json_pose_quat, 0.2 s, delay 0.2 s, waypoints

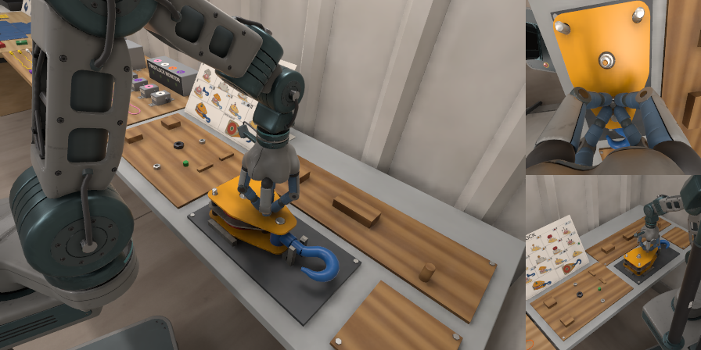R 496 -40 94, 1 0 -100, 82 -57 1, 12, tips 0 -16 156, 16 0 155, 0 14 155, -16 0 155. Base. Camera 252 -461 540, 38 70 -60, 90 -44 5
{"arm": {"position": [0.496, -0.040, 0.094], "rotation": [0.002, 0.886, 0.463, 0.003], "gripper": 0.012, "thumb": [0.000, -0.016, 0.156], "index": [0.016, 0.000, 0.155], "middle": [0.000, 0.014, 0.155], "ring": [-0.016, 0.000, 0.155]}, "base": [0.000, 0.000, 0.000]}

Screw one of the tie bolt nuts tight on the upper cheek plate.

{"arm": {"position": [0.496, -0.039, 0.088], "rotation": [-0.001, 0.931, 0.364, 0.000], "gripper": 0.010, "thumb": [0.000, -0.015, 0.156], "index": [0.012, -0.001, 0.154], "middle": [0.000, 0.015, 0.156], "ring": [-0.013, -0.001, 0.154]}, "base": [0.000, 0.000, -0.001]}
